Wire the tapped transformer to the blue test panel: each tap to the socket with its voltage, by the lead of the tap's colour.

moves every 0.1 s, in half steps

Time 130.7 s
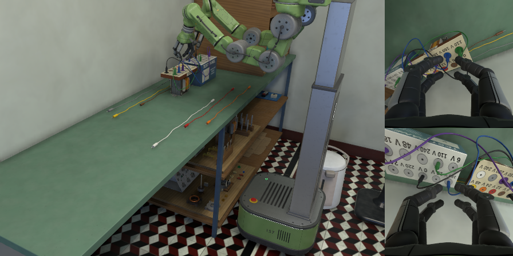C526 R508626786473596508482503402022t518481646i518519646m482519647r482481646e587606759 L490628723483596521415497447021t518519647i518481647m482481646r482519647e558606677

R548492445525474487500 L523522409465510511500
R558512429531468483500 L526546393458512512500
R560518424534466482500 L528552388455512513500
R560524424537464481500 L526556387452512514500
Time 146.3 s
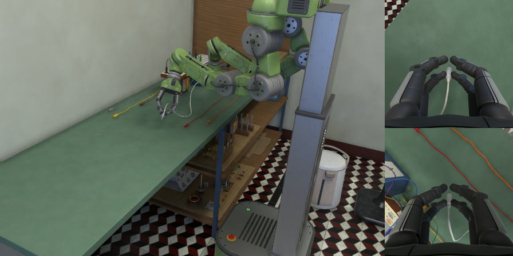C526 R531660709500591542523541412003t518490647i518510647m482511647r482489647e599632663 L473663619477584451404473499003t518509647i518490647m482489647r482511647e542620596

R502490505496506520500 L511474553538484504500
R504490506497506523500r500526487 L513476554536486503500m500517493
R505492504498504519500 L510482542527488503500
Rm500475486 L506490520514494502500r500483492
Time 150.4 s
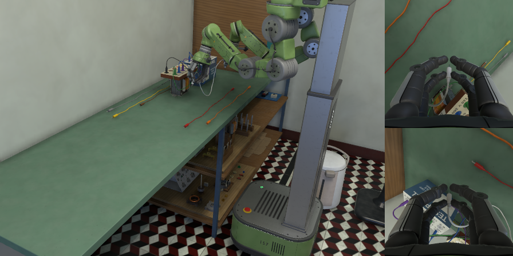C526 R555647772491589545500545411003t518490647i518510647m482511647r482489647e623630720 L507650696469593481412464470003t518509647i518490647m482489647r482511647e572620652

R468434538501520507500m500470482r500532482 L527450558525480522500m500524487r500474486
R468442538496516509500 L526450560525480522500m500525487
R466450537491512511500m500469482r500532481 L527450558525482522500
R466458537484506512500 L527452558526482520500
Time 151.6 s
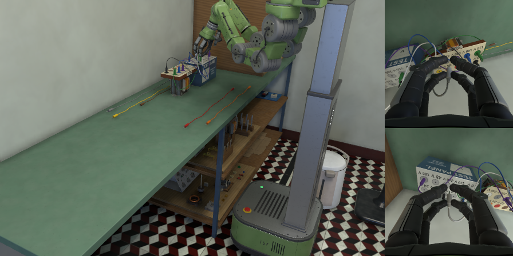C526 R532624797475596511479505402003t518490647i518510647m482511647r482489647e597608749 L512627745465593507440483422003t518509647i518490647m482489647r482511647e564608682

R470518528490500507500r500533480 L469498580521486477500r500472485
R476536520496500505500 L468520558517488486500
R484544512 L471540535512492492500m500527486
R491534505 L480540515508496497500
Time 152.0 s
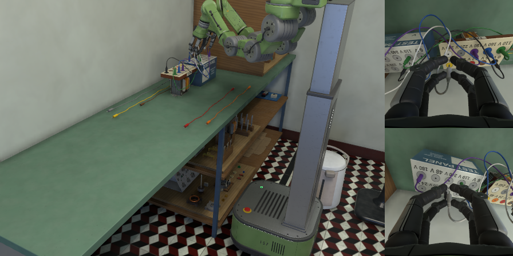C526 R526631802472596506479500402003t518490647i518510647m482511647r482490647e593611754 L506631759475596514446498416003t518509647i518490647m482489647r482511647e556604690

R498514499 Lm500527485r500472484
R502500496
Rm500467480 L502500495
Lr500471484
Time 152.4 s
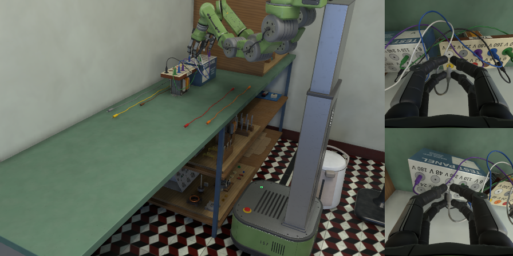C526 R526633802471596506479500402003t518490647i518510647m482511647r482490647e593612754 L505633760475596515446500416003t518509647i518490647m482489647r482511647e556606689

hold
Lm500528485
R500496496r500534479 L498498495
hold
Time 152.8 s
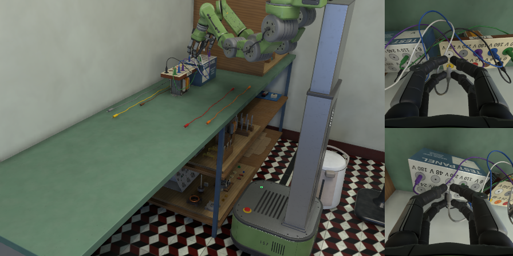C526 R525633802472596506479500402003t518490647i518510647m482511647r482490647e593612754 L504633760475596516446500416003t518509647i518490647m482489647r482511647e556606689

hold
Lm500528484
Lr500470483
R502502496m500466479 L502504496
R502516495 L502520496503500499500m500529484
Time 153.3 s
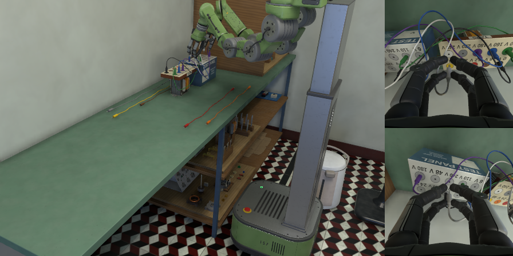C526 R525633802471596506479500402003t518490647i518510647m482511647r482490647e593612754 L504634760475596516446500416003t518509647i518490647m482489647r482511647e556606689

R502530495502500501500 L502536495504500500500
R502538495501500503500 L502544495504500500500
R502536495 L502540495504500500500
R502524495 L502528496
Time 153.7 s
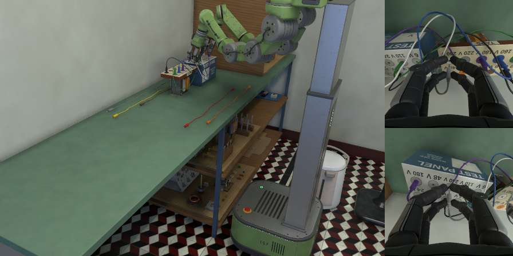C526 R526640802471595507478500402003t518490647i518510647m482511647r482490647e595618753 L504642759476595518446502416003t518509647i518490647m482489647r482511647e557612687

R502514496r500534478 L502516496
R502508496 L502508496r500469482
R501506498 L502506496m500529483
R499504497 L499504497m500530483
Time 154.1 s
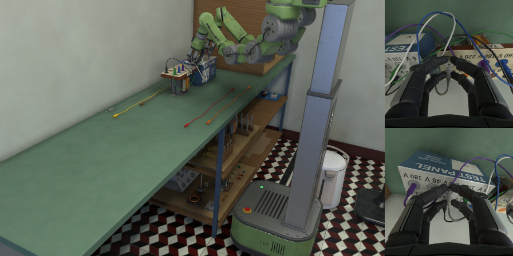C526 R526643802470595507479500402003t518490647i518510647m482511647r482490646e596619752 L505645759476595519446503416003t518509647i518490647m482489647r482511647e557614686

R497504497m500465478 L498504499
R497504497 L498504499
R499504497 L499504497
R503504497r500534479 L500504496
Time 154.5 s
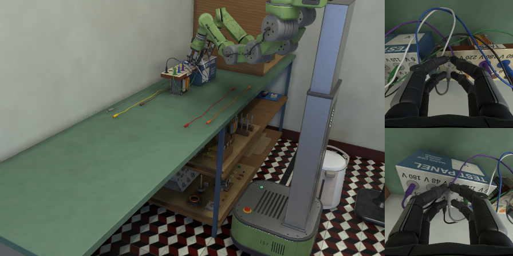C526 R525644802470595507478500402003t518490647i518510647m482511647r482490646e595620752 L504646760476595519446503416003t518509647i518490647m482489647r482511647e557614686

R503504497 L502504496r500468482
hold
L502502496t500501499r500468481
Lm500531482
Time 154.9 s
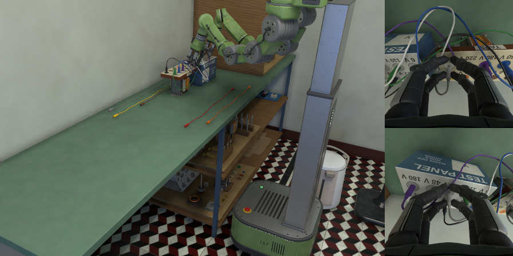C526 R525645802470595507479500402003t518490647i518510647m482511647r482490646e596620752 L504646760475595519446503416003t518509647i518490647m482489647r482510647e557614686

hold
hold
hold
R502504496 L502506496
R502510496 L502510496t501500501
